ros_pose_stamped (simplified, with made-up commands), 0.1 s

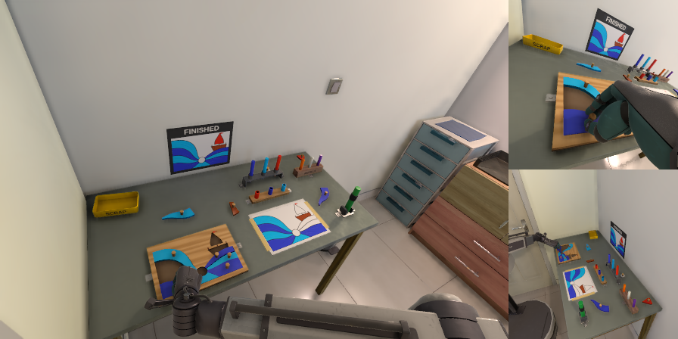R 393 530 33, 24 28 -93, 95 -26 16, 6, tips 15 37 121, 24 58 122, 6 59 123, -8 29 69, -17 31 61. Base. Camera -16 466 851, 75 -22 -62, -18 -97 14
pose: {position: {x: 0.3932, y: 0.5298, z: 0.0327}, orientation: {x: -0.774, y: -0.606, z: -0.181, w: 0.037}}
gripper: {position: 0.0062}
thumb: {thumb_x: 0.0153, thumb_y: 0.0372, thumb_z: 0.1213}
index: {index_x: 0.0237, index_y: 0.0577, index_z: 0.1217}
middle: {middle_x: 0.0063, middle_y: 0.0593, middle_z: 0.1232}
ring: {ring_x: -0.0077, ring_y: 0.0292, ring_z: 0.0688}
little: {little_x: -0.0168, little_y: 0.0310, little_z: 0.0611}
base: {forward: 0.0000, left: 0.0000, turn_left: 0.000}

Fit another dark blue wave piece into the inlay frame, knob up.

pose: {position: {x: 0.3923, y: 0.5307, z: 0.0333}, orientation: {x: -0.773, y: -0.606, z: -0.181, w: 0.038}}
gripper: {position: 0.0070}
thumb: {thumb_x: 0.0153, thumb_y: 0.0362, thumb_z: 0.1213}
index: {index_x: 0.0242, index_y: 0.0582, index_z: 0.1217}
middle: {middle_x: 0.0063, middle_y: 0.0598, middle_z: 0.1227}
ring: {ring_x: -0.0077, ring_y: 0.0287, ring_z: 0.0683}
little: {little_x: -0.0161, little_y: 0.0311, little_z: 0.0619}
